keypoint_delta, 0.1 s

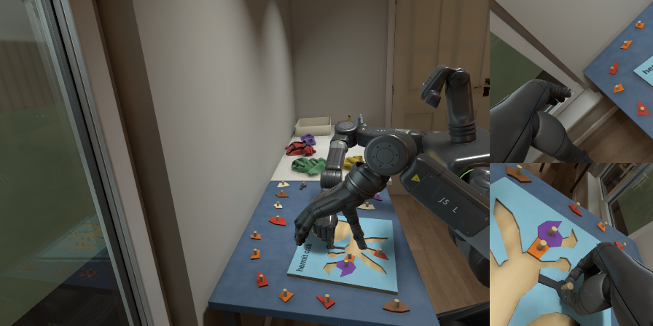R 228 611 904, 1 100 -4, -49 -3 -87, 1, tips 15 34 124, 16 55 125, 6 45 63, -10 43 56, -22 42 51. L 140 358 543, 0 100 0, 89 0 -45, 96, tips 15 12 123, 21 -106 124, 4 -106 125, -13 -107 122, -28 -104 102. Base. Camera 639, -3 30 95, 99 11 0

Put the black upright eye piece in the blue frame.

R500501500498499497502499505t501502500i501499500m500500500r500500500l500500500 L500500500 B500500500
